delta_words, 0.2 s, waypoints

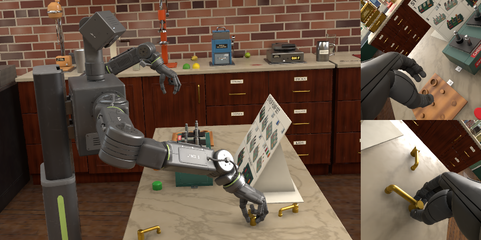R 178 628 1266, 0 100 0, 100 0 0, 12, tips 13 26 105, 20 50 105, 5 50 105, -8 33 53, -17 33 48. L -66 396 2037, 0 100 0, -96 0 27, 33, tips 12 -17 105, 20 -62 105, 5 -62 105, -8 -34 55, -18 -33 50. Base. Camera 1448, -1 25 97, 100 5 0

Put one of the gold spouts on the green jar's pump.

R right 0 close 12t501509497i499495498m500497499r500500497l500501497 L right 0 close 1t500500500r500500499l501500499
